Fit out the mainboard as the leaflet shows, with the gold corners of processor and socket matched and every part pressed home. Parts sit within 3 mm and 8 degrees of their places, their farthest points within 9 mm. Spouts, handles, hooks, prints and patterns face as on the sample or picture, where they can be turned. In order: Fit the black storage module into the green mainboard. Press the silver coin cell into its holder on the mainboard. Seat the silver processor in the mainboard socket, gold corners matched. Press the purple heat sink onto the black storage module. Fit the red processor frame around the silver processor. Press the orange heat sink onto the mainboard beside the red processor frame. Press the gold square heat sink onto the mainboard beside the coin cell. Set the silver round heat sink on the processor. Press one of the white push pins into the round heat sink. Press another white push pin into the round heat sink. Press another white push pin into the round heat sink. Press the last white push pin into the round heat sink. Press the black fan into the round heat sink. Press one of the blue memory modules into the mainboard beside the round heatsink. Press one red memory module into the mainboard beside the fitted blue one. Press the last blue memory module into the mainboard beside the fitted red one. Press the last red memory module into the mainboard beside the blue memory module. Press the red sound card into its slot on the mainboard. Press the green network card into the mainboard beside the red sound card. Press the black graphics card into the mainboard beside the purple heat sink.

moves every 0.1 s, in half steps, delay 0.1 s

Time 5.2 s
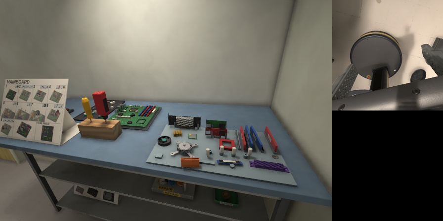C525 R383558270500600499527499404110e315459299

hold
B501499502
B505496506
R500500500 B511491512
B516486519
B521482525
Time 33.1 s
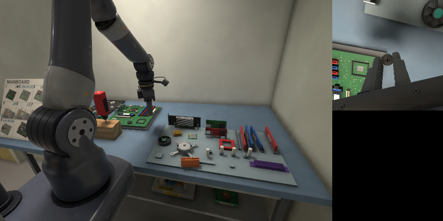C525 R469582420501600500518500402019e447463365

R406516550500530500500
R411528550501526502500
R421538544501520502500
R443548530501512502500
R466552518
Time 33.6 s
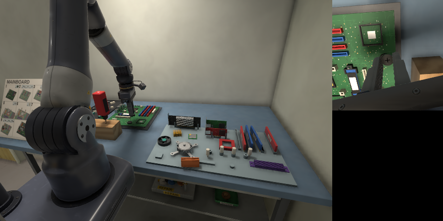C525 R447588432501600500496500400019e439467375

R486540507500502500500
R496524502
R502510499
R501504497
hold
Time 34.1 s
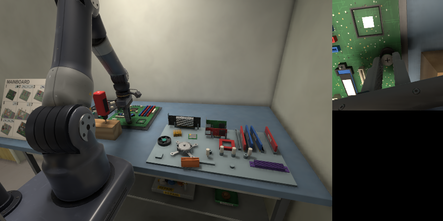C525 R442598435501600500493500400019e438472383

R502500499
hold
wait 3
R503498496
hold
hold
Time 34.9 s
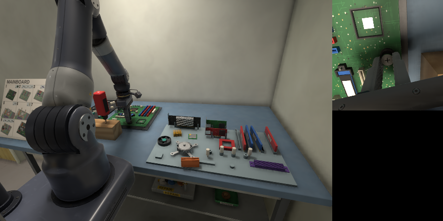C525 R443598435501600500493500400019e438472383

hold
R502504499
R502510499503502501500
R502512499
R501508497
R501504497
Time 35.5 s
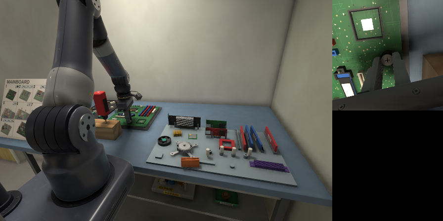C525 R443600435501600501492501400019e438473384

hold
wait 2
R501500497500500500510
R501500497500500500507
hold
hold
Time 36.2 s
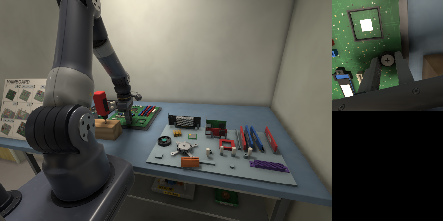C525 R443601435501600501492501400026e438473384

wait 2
R502492499
R502486499
hold
R499496498
hold
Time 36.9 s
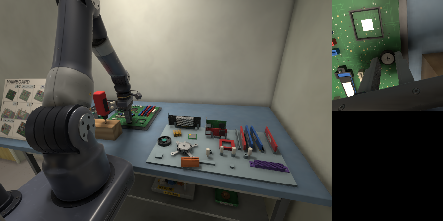C525 R443599435501600501492501400026e438473383

hold
R502498499500500500474
hold
hold
hold
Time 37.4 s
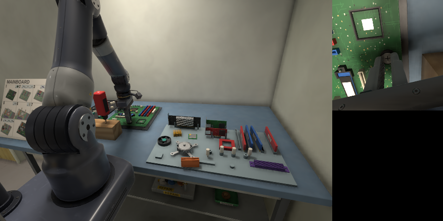C525 R443599435501600501492501400004e438472383

hold
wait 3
R501500497
R502504499
R502510499498500501500
R502514499
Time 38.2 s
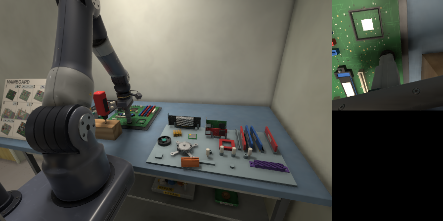C525 R443600435501600501492501400000e438473384

R502518499
R502522499
R502528499
hold
R502526499
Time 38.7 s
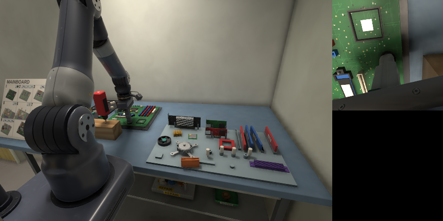C525 R443600435501600501492501400000e438474385

R502516499
R502504499
R502502499
hold
hold
R502488499
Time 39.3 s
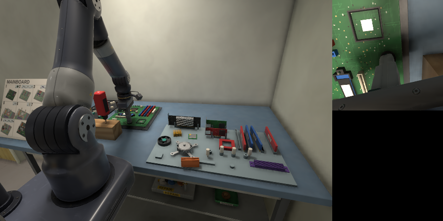C525 R443600435501600500492500400000e438474384

R502476499
R500480500
hold
hold
hold
R501490497500500500536
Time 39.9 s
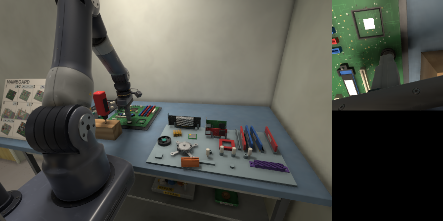C525 R443597435501600500492500400000e438472382

R503480496
R511464494
R521452489
R541444478
R560446468500502500500
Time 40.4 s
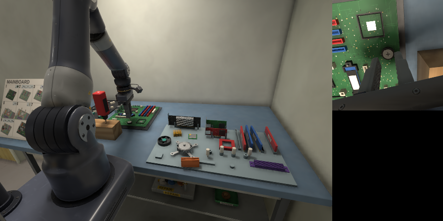C525 R445590434501600500492501400030e439468377

R578458459
R588470456500504500500
R591482454
R593492453500502500500
R593496453500502500500
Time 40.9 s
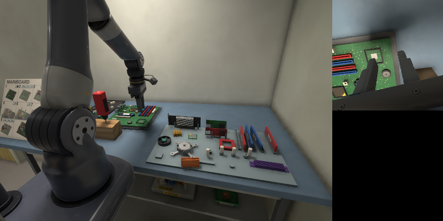C525 R466580423500600501490501401036e446463365

R593498453499504498500
R593500453
R594502455500502500500
R594504455500502500500
R593508453499504498500
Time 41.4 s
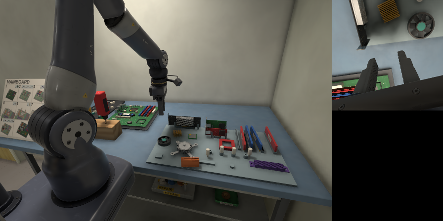C525 R494579409500600501487501401036e458463359

R593518453
R588528456500502500500
R577544462500502500500
R565558468
R541562478499502498500
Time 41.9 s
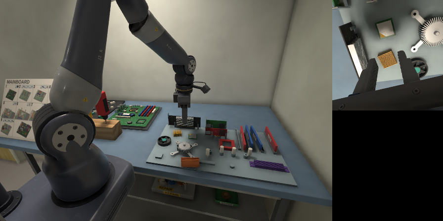C525 R516586398500600501485501401036e470468359

R520556487
R507540496
R502522499
R499510498
R499504498
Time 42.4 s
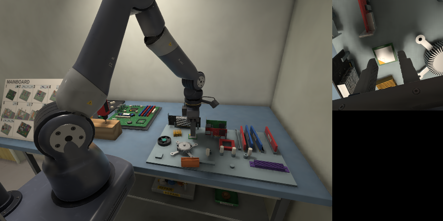C525 R522599395500600500484500401036e479475363

hold
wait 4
R498498501
hold
hold
hold
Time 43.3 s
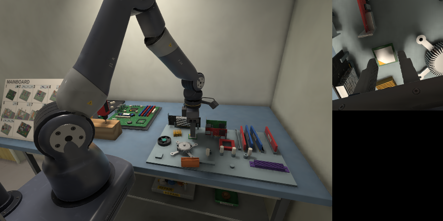C525 R522599395500600500484500401036e479475364

R499502503
R499506507
R499514507
R499520503
R500520500
R500512500
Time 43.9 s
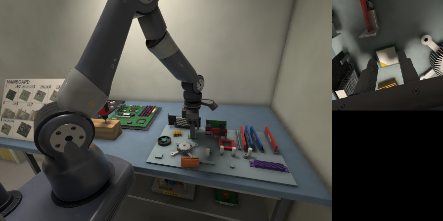C525 R522603397500600500484500401036e481477366

hold
hold
R499500498
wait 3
R499498498500500500464
hold
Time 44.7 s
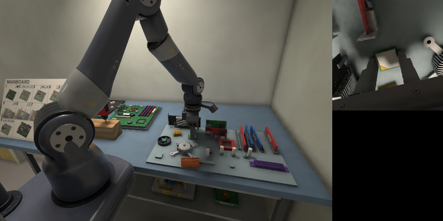C525 R522604397500600500484500401033e482477366

hold
hold
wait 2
R498490501
R498478501
R499460498
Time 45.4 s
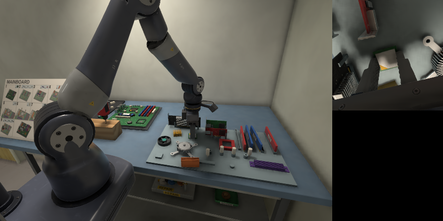C525 R522602397500600500484500401030e480476365

R499440498
R495420503
R485410515500498500500
R461428537500488500500
R438454558500480500500
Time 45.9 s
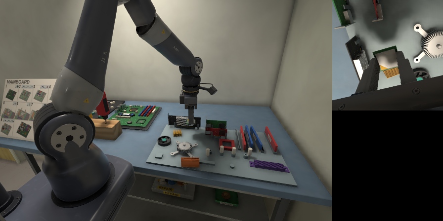C525 R518582401501600500488500401030e469467360

R431474566500472500500
R433486565501466502500
R434494564501464502500
R434496564500464500500
R433498562500462500500
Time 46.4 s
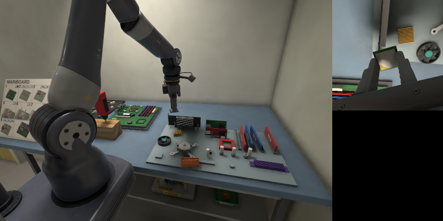C525 R499579419501600500519500402030e460467366

R435498561501464502500
R435498561501464502500
R435500561500464500500
R435500561500464500500
R435500561501464502500
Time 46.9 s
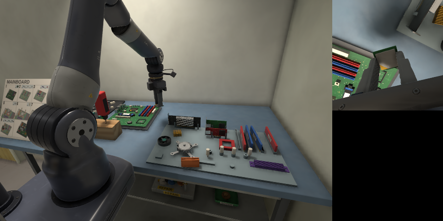C525 R481579437501600499551499414030e454469375

R434498564503464501500
R435498561502464499500
R435500561500464500500
R436500563500464500500
R436502563501464502500
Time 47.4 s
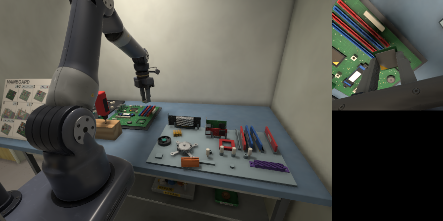C525 R465579453501600500575499434030e448473382

R435506561501464502500
R437514561500464500500
R437522561502464499500
R440536557503466501500
R448550550501470502500
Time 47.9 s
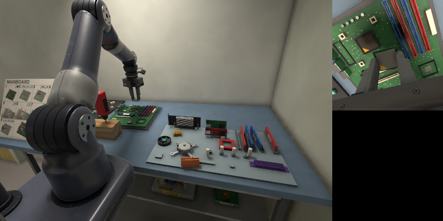C525 R446584472501600500594499466030e439485397

R464558535500480500500
R480556517502490499500
R492540506
R497524499
R501510497
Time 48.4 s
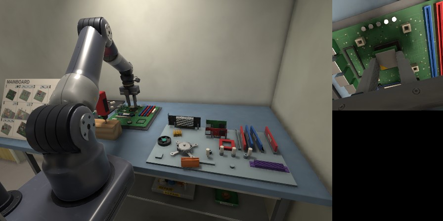C525 R440597477501600501597499475030e436494404

R501504497
hold
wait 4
R503498496
R504498495
hold
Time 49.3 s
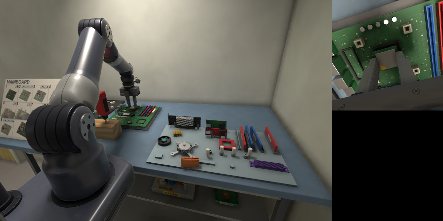C525 R440598477501600501597499475030e437494404

hold
hold
R501504497501500502500
R503508496
R504510498
R502510499
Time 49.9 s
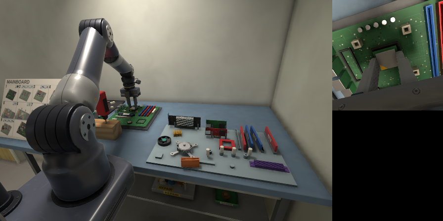C525 R441600477501600501597500475030e437495405

hold
hold
hold
R501500497501500502510
R501500497501500502506
R501498497500500500500
